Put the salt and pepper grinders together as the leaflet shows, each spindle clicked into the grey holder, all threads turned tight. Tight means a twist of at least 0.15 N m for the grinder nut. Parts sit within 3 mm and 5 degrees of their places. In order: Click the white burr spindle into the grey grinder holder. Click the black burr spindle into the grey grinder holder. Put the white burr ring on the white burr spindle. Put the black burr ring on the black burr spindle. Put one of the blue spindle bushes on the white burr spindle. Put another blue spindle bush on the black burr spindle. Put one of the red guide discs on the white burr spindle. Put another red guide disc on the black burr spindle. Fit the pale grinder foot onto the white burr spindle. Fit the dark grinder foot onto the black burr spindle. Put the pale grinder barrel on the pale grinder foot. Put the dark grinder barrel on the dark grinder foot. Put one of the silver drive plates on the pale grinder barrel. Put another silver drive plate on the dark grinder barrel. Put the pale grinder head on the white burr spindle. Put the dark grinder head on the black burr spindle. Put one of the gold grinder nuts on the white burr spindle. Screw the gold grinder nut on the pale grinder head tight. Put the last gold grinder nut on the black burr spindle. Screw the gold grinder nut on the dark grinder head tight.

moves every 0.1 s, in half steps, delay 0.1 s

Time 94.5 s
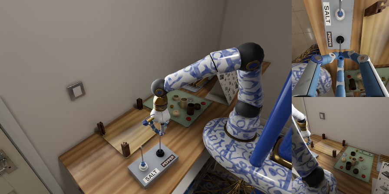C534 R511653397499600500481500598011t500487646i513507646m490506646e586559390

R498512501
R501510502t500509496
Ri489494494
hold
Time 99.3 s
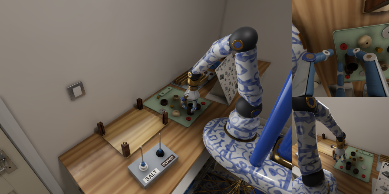C534 R567674470499600499481500598042t500471646i525514647m475515647e592554421

R571510592
R571510592500500497500
R571512592
R570518590
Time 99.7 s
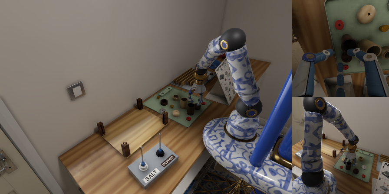C534 R580675487499600499481501598042t500471646i525514647m475515647e588556430

R568526589e481536579
R566538585e484544586
R560548577e490548587
R543558555
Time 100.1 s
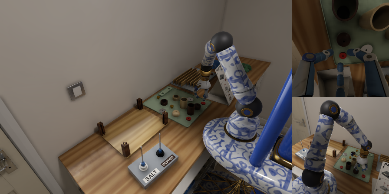C534 R594681506500600499481501598042t500471646i525514647m475515647e584564447

R525558531
R510536510
R502512503
hold
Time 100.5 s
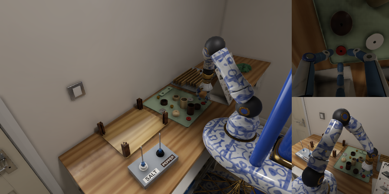C534 R600691514500600500481500598042t500471646i525514647m475515647e583572459

hold
hold
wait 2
R498516501
R498532501
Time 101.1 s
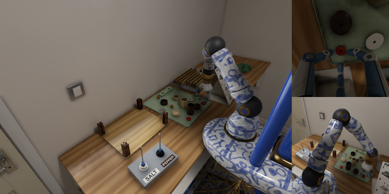C534 R600691514500600500481500598042t500471646i525514647m475515647e583572460

R498536501
R500528500
R499516498
hold
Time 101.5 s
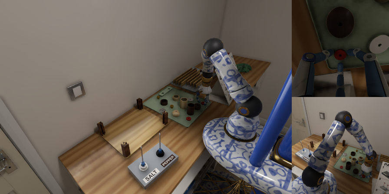C534 R600698514500600500481500598042t500471646i525514647m475515647e583575464

hold
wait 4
R501498502t500505500i496498500m504497500
hold
Ri496498500m504497500
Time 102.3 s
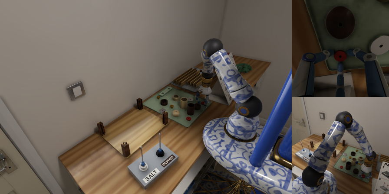C534 R600698514500600500481500598038t500474646i523514647m476514647e583575464

R500498500t500505500i496497500m504498500
Rt500504500i496497500m504498500
Rt500505500i496497500m504498500
Rt500501500i499500500m501499500
